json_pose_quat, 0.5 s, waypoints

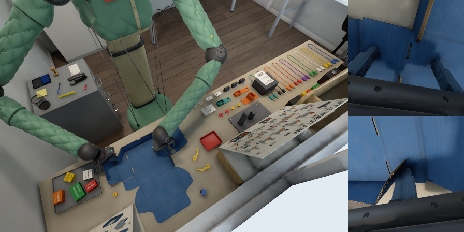R 608 -398 29, 12 37 -92, -1 -93 -38, 0. L 693 -127 15, 0 0 -100, -2 -100 0, 103. Base. Camera 1050 -217 1033, -45 22 -87, 50 86 -4
{"right": {"position": [0.608, -0.398, 0.029], "rotation": [0.192, -0.979, 0.019, -0.059], "gripper": 0.000}, "left": {"position": [0.693, -0.127, 0.015], "rotation": [0.000, 1.000, -0.011, -0.001], "gripper": 0.103}, "base": [0.000, 0.000, 0.000]}

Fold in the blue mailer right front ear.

{"right": {"position": [0.629, -0.333, 0.031], "rotation": [0.190, -0.978, -0.008, 0.089]}, "left": {"position": [0.692, -0.126, 0.001], "rotation": [-0.001, 1.000, -0.011, 0.001], "gripper": 0.104}}
